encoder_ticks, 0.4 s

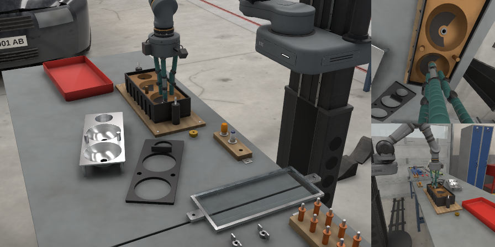R joints 71 -76 42 110 -8 32 27, 468 -113 89, 0 0 -100, -50 -87 0, 25. Torso joints 867. Base. Camera 946 1074 667, -37 -80 -48, -91 42 0
2854,1178,2527,3299,1956,2417,2356,25,867,0,0,2048

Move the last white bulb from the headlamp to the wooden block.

2858,1171,2552,3301,1963,2380,2370,0,867,0,0,2048
